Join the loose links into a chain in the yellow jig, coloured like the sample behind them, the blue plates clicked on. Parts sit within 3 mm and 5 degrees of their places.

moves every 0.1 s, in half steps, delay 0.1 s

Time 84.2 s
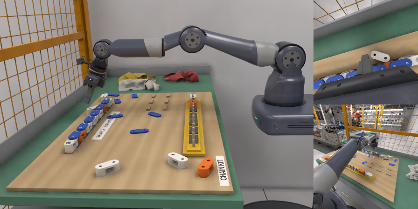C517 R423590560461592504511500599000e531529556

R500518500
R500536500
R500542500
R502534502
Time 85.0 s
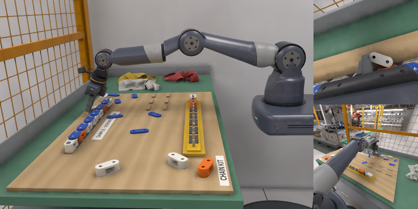C517 R422599563459591504511500599000e530532558

R495498528501500504500
R495498528501500506500
R495498528499500506500
R497498530501500506500
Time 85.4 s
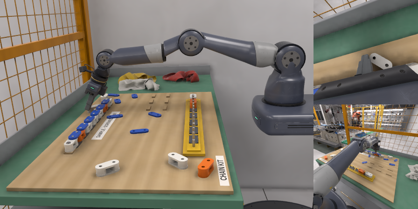C517 R421599568456590505511500599000e530532560

R497498528
R499496526501500504500
R501498516
hold
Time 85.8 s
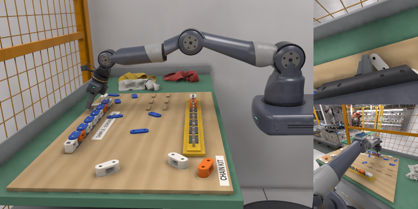C517 R420599574453588505511500599000e530532563

hold
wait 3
R502496500
hold
hold
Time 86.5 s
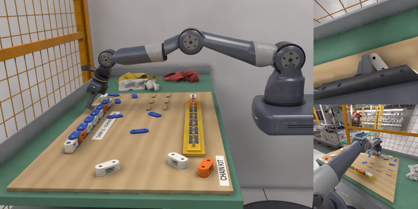C517 R420599574453588505511500599000e531531563

hold
R502486498
R503472496
R503458496
R502454498500500500540
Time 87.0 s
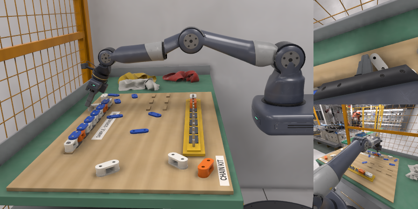C517 R420596574453588505511500599000e531530563

R502452500
R504456501
R504472501
hold
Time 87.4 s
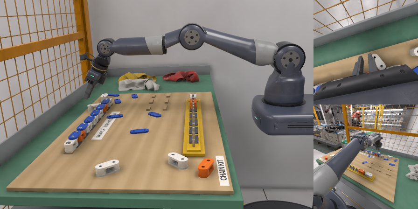C517 R420587573453588505511500599020e532526562

hold
hold
R505500505500494500497
R508502510500484502500
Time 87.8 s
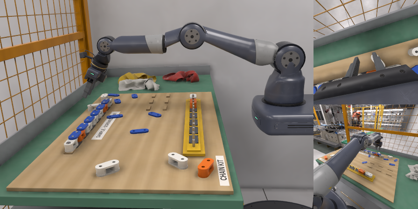C517 R420586573453588505511500599040e532526562

R511504516500474502500
R514506521500466502500
R516508523500464502500
R518506522500464502500
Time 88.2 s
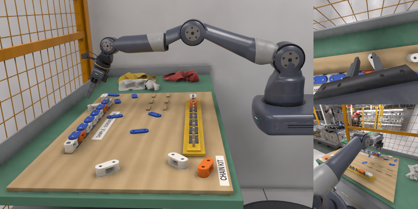C517 R421587577452587497493500600037e533523567

R515508517500472502500
R510510512500482502500
R505506505500490502500
R504500501
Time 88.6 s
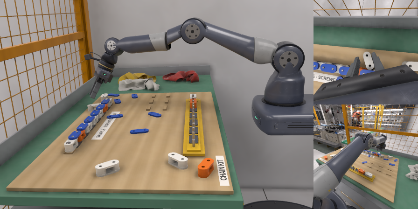C517 R424589580452587486472500596037e534522571

hold
hold
R500516500
R500532500
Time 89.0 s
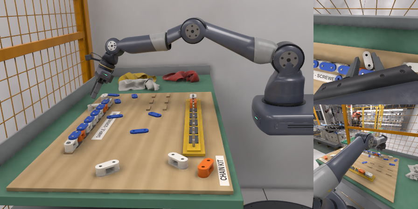C517 R424589580452586486471500596037e534522572

R500542498
R500544498500500500500
R500542500
R500530502
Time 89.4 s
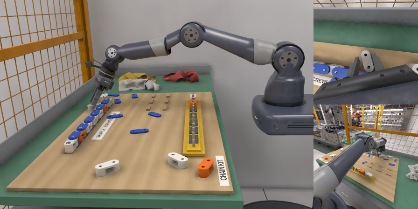C517 R424598580452587486471500596037e533527572

R502514500
hold
hold
R502498500500500500463
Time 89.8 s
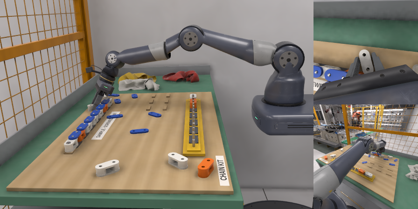C517 R424603580452587486471500596037e533529572

hold
hold
hold
hold
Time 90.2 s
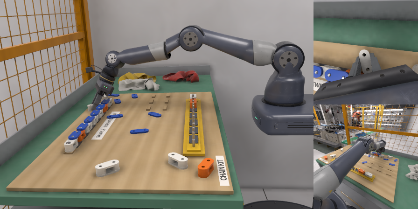C517 R424602580452587486471500596027e532529572

hold
R496498501
R491494502
R494482501
R500464500
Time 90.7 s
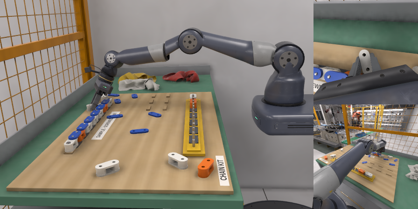C517 R422602581452587486471500596027e532532572

R502450500
R504444499
R517442495500496500500
R535442488500490500500
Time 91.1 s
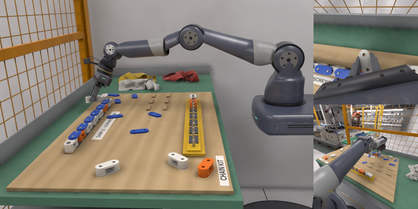C517 R423592580452587485471500596027e533528572

R563460479498480500500
R587480469500474498500
R600492466500470498500
R605496462500466500500
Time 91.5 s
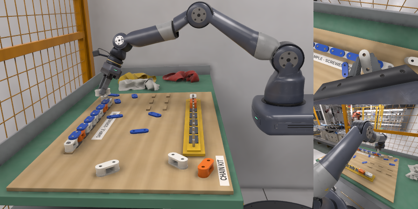C517 R437584575455587478456500590027e541508571

R607500463498466500500
R607500463500466498500
R605500462500466498500
R607500463500466498500
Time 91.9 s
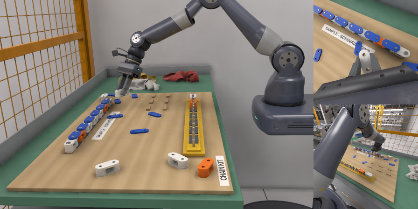C517 R460584567461587468435499576027e552491569

R606500465498468498500
R607502463498466498500
R607500463500466500500
R607500463500466500500
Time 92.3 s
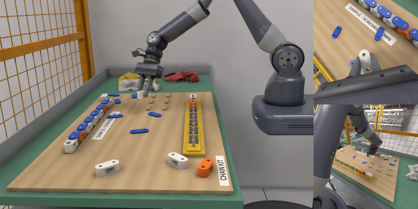C517 R482584558471587459419500558027e562480567

R606500465500466498500
R608500465500466498500
R606500465500466498500
R606500465498466498500
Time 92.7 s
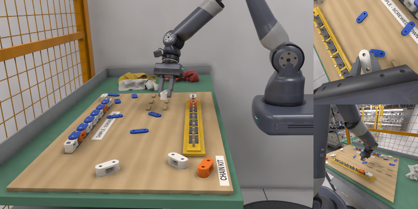C517 R505584551481587454407499537027e573473565

R600502468498468498500
R593504470500472500500
R569510478500478500500
R548512484500484498500
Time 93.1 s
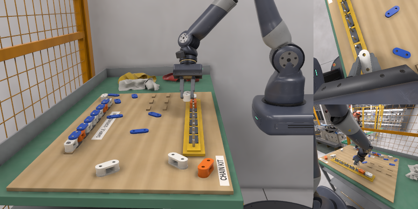C517 R527585543493587451401499514027e583467561

R524510492
R509504498500498500500
hold
R500498502
hold
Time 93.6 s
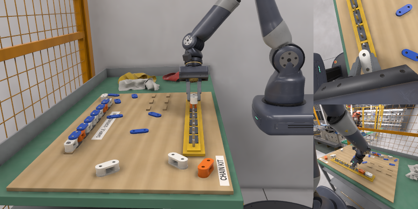C517 R530587542495587450401500510027e583467561

hold
hold
R500500502
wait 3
R500510500
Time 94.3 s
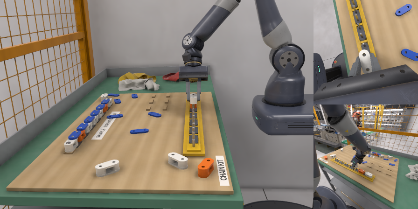C517 R530587542495587450401500510027e582467561

R498520498
R498528498
R500532500
R502536502
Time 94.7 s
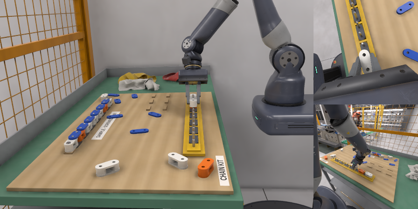C517 R529591542495587450401500510027e579469562

R500534502500502500500
R500520500
hold
R502500500
